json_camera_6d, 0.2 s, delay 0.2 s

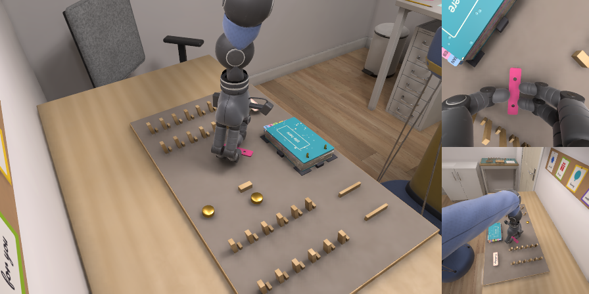R 32 8 819, 2 76 65, -39 61 -69, 13, tips 0 -21 157, 15 15 159, -15 15 160. Base. Camera 571, -3 -74 -67
{"arm": {"position": [0.032, 0.008, 0.819], "rotation": [0.919, 0.243, -0.309, -0.393, 0.607, -0.691], "gripper": 0.013, "thumb": [0.000, -0.021, 0.157], "index": [0.015, 0.015, 0.159], "middle": [-0.015, 0.015, 0.160]}, "base": [0.000, 0.000, 0.000]}

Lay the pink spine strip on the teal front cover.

{"arm": {"position": [0.033, -0.003, 0.809], "rotation": [0.920, 0.242, -0.310, -0.392, 0.608, -0.690], "gripper": 0.000, "thumb": [0.000, -0.020, 0.157], "index": [0.015, 0.013, 0.159], "middle": [-0.015, 0.012, 0.159]}, "base": [0.000, 0.000, 0.000]}
